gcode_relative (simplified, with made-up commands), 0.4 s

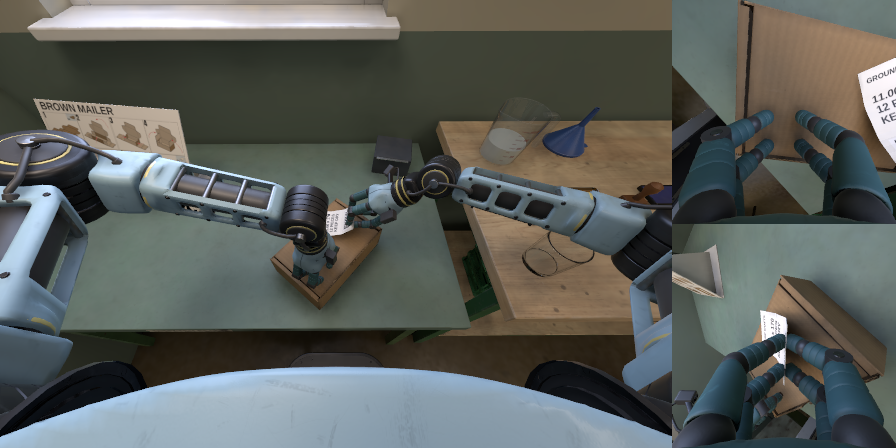R 456 -42 125, 11 67 -73, -5 -73 -68, 0, tips 19 -4 130, 19 8 130, -19 6 131, -19 -5 130. L 335 40 94, 3 -2 -100, 86 -51 4, 21, tips 18 19 131, 19 -18 130, -19 -19 131, -19 20 131. Base. Head 0 57. Camera 122 -1 610, 54 0 -84, 0 -100 0

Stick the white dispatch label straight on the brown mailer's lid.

T1 G91 G1 X-0.5 Y2.1 Z9.6
T2 G91 G1 X0.0 Y0.0 Z0.0 A0.0 B0.0 C0.0 S25.2
